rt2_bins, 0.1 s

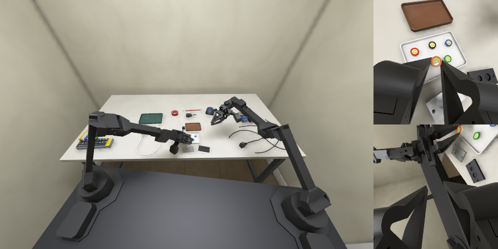R 452 -89 986, -66 63 -41, 39 -18 -90, 28. L 435 68 853, 60 -31 -74, -45 -89 1, 17. Camera -125 9 1511, 72 8 -69, 11 -99 0

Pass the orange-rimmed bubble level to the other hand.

0 126 131 125 127 131 128 146 125 122 139 124 119 122 209
